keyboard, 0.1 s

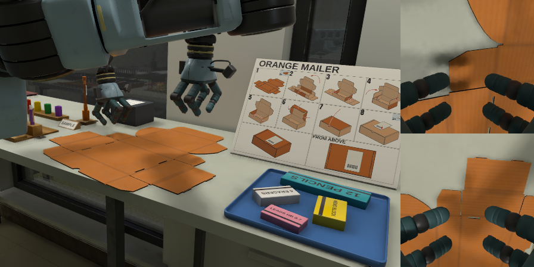R 0 175 768, -1 100 2, -55 1 -84, 33, tips 19 -24 110, 19 24 111, -19 24 111, -19 -24 111. L -258 279 1019, 20 97 -16, 76 -26 -59, 33, tips 19 24 109, 19 -25 110, -19 -25 110, -19 25 110. Base. Camera 1174, 1 27 96, 100 -5 0

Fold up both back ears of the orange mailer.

R> a1 f5 w2 i1 q7 x7 L> x6
